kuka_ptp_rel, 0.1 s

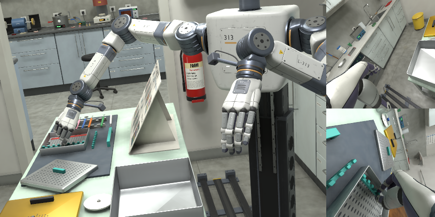R joints 56 105 -99 90 -5 14 50, 367 -674 39, 26 -42 -87, 85 53 0, 0, tips 15 37 124, 16 55 126, 7 44 65, -9 40 59, -20 38 54. L joints 65 33 -45 102 42 -98 45, 615 165 248, 0 0 -100, -100 0 0, 96, tips 15 12 123, 21 -106 124, 4 -106 125, -13 -107 122, -28 -104 102. Torso joints 749. Base. Camera 1487 538 631, -80 -52 -30, -51 85 -11

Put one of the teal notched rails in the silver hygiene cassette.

R: PTP_REL {A1 0.15, A2 -0.11, A3 -0.19, A4 -0.05, A5 0.09, A6 -0.07, A7 -0.12}
